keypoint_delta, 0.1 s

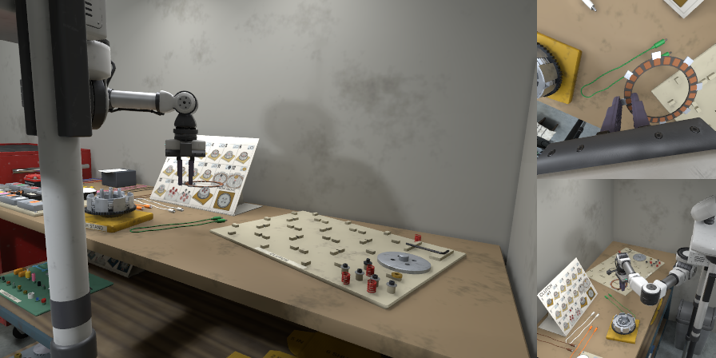R -237 159 980, 0 100 -1, 97 0 26, 18. Base. Camera 299, 1 14 99, 100 -4 0

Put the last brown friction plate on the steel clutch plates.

R446500504509500502492500499 B500500500
